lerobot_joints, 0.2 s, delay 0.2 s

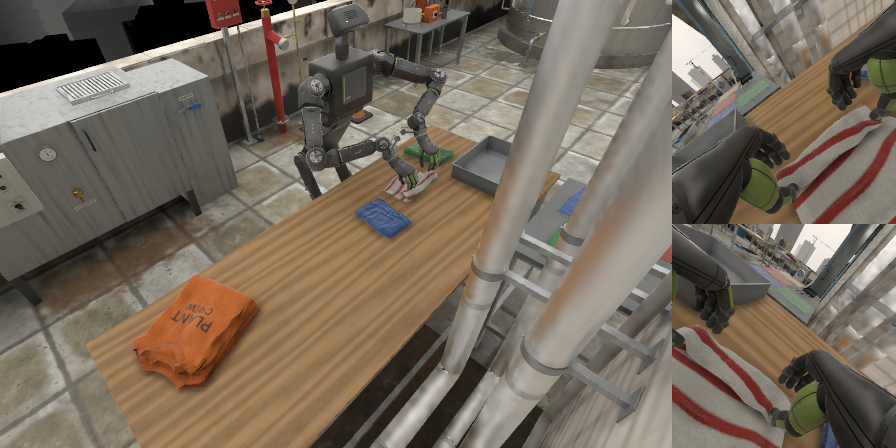R joints 39 32 -58 106 19 -67 54, 517 -84 71, 11 11 -99, 98 16 13, 35, tips 15 22 125, 21 72 125, 4 72 125, -13 73 122, -28 75 109. L joints 74 37 -103 109 23 -58 91, 505 73 76, 12 -13 -98, -98 14 -14, 35, tips 15 -22 124, 21 -72 125, 4 -72 125, -13 -72 121, -28 -74 109. Torso joints 462. Base. Camera 1288 -1254 1113, -54 49 -68, 70 71 -4
{"right_j1.pos": 39.5, "right_j2.pos": 32.3, "right_j3.pos": -57.7, "right_j4.pos": 105.8, "right_j5.pos": 18.9, "right_j6.pos": -67.0, "right_j7.pos": 53.7, "right_grip.pos": 37, "right_thumb_x.pos": 14.6, "right_thumb_y.pos": 21.7, "right_thumb_z.pos": 124.6, "right_index_x.pos": 20.9, "right_index_y.pos": 72.2, "right_index_z.pos": 125.4, "right_middle_x.pos": 3.9, "right_middle_y.pos": 72.3, "right_middle_z.pos": 125.1, "right_ring_x.pos": -12.6, "right_ring_y.pos": 72.9, "right_ring_z.pos": 121.9, "right_little_x.pos": -27.9, "right_little_y.pos": 74.5, "right_little_z.pos": 109.4, "left_j1.pos": 74.5, "left_j2.pos": 36.7, "left_j3.pos": -103.4, "left_j4.pos": 108.5, "left_j5.pos": 22.6, "left_j6.pos": -57.7, "left_j7.pos": 90.6, "left_grip.pos": 36, "left_thumb_x.pos": 14.6, "left_thumb_y.pos": -22.1, "left_thumb_z.pos": 124.2, "left_index_x.pos": 21.2, "left_index_y.pos": -71.7, "left_index_z.pos": 125.2, "left_middle_x.pos": 4.0, "left_middle_y.pos": -71.6, "left_middle_z.pos": 125.1, "left_ring_x.pos": -12.8, "left_ring_y.pos": -72.0, "left_ring_z.pos": 121.5, "left_little_x.pos": -27.5, "left_little_y.pos": -74.2, "left_little_z.pos": 109.4, "t1.pos": 462.2, "forward.pos": 0.0, "left.pos": 0.0, "turn_left.pos": 0.0}

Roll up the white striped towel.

{"right_j1.pos": 46.0, "right_j2.pos": 28.2, "right_j3.pos": -56.5, "right_j4.pos": 95.3, "right_j5.pos": 33.1, "right_j6.pos": -71.5, "right_j7.pos": 46.9, "right_grip.pos": 38, "right_thumb_x.pos": 14.7, "right_thumb_y.pos": 21.6, "right_thumb_z.pos": 124.6, "right_index_x.pos": 20.9, "right_index_y.pos": 73.3, "right_index_z.pos": 125.4, "right_middle_x.pos": 3.9, "right_middle_y.pos": 73.3, "right_middle_z.pos": 125.1, "right_ring_x.pos": -12.6, "right_ring_y.pos": 72.9, "right_ring_z.pos": 121.9, "right_little_x.pos": -27.9, "right_little_y.pos": 75.5, "right_little_z.pos": 109.4, "left_j1.pos": 79.1, "left_j2.pos": 33.4, "left_j3.pos": -103.4, "left_j4.pos": 98.3, "left_j5.pos": 44.2, "left_j6.pos": -52.5, "left_j7.pos": 78.4, "left_grip.pos": 38, "left_thumb_x.pos": 14.8, "left_thumb_y.pos": -21.8, "left_thumb_z.pos": 124.2, "left_index_x.pos": 21.2, "left_index_y.pos": -71.8, "left_index_z.pos": 125.2, "left_middle_x.pos": 4.0, "left_middle_y.pos": -72.7, "left_middle_z.pos": 125.1, "left_ring_x.pos": -12.8, "left_ring_y.pos": -73.3, "left_ring_z.pos": 121.5, "left_little_x.pos": -27.5, "left_little_y.pos": -75.3, "left_little_z.pos": 109.4, "t1.pos": 462.2, "forward.pos": 0.0, "left.pos": 0.1, "turn_left.pos": 0.0}
